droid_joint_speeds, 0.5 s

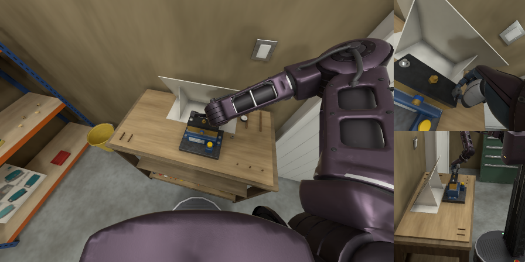R joints 103 27 -125 124 51 -81 130, 457 -85 192, 0 0 -100, 92 -40 0, 2, tips 7 31 103, 15 53 104, 6 38 53, -9 36 47, -18 35 43. Torso joints 785. Base. Head 0 57. Camera 121 0 653, 54 0 -84, 0 -100 0

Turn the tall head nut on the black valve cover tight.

[0.05, -0.06, -0.04, -0.02, 0.09, -0.01, 0.14, 1.00, 0.004, 0.000, 0.000, 0.000, 0.000, 0.000, 0.000, 0.000, 0.000, 0.000, 0.000, 0.000, 0.000, 0.000, 0.000, -0.004, 0.000, 0.000, 0.000, 0.00, 0.00]
